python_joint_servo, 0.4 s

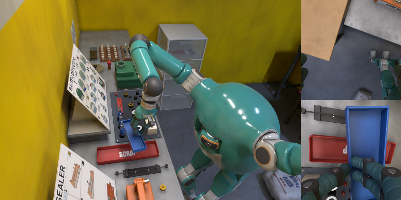R joints 147 68 -94 121 109 -83 87, 434 -121 170, 18 -6 -98, 98 -11 18, 0, tips 0 -8 145, 12 7 146, -12 7 146. L joints 40 132 1 86 -50 104 -81, 393 464 301, 0 0 -100, 0 -100 0, 126, tips 0 75 145, 12 -74 147, -12 -74 147. Torso joints 378. Base. Camera 738 437 862, -41 -66 -63, -88 48 7
right.servo_j([2.565, 1.178, -1.645, 2.108, 1.909, -1.447, 1.521])
right.gripper.move(0.000)
right.move_thumb(0.000, -0.008, 0.145)
right.move_index(0.012, 0.007, 0.146)
right.move_middle(-0.012, 0.007, 0.146)
left.servo_j([0.693, 2.297, 0.016, 1.510, -0.881, 1.818, -1.415])
left.gripper.move(0.126)
left.move_thumb(0.000, 0.075, 0.145)
left.move_index(0.012, -0.074, 0.147)
left.move_middle(-0.012, -0.074, 0.147)
torso.move(0.378)
base.move(0.000, 0.000, 0.000)

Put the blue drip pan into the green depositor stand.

right.servo_j([2.591, 1.183, -1.655, 2.157, 1.930, -1.434, 1.552])
right.move_thumb(0.000, 0.011, 0.134)
right.move_index(0.012, -0.008, 0.138)
right.move_middle(-0.012, -0.008, 0.139)
left.servo_j([0.693, 2.297, 0.015, 1.512, -0.882, 1.816, -1.414])
base.move(0.000, 0.000, -0.001)
